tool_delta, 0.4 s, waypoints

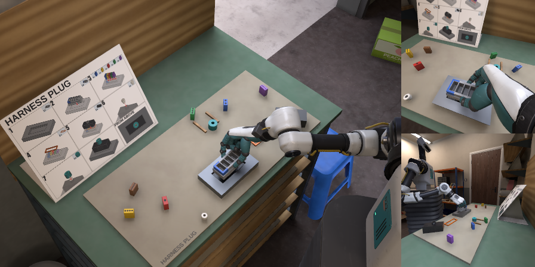R 99 1172 775, -32 86 -41, -71 7 70, 21, tips 15 22 124, 14 71 125, 6 45 63, -10 41 57, -22 42 51. Base. Camera 1247, 1 80 60, 100 -1 0

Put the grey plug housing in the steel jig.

R500500502500500500485t502521495i503479494m500500500r499501499l500500500 B500500500
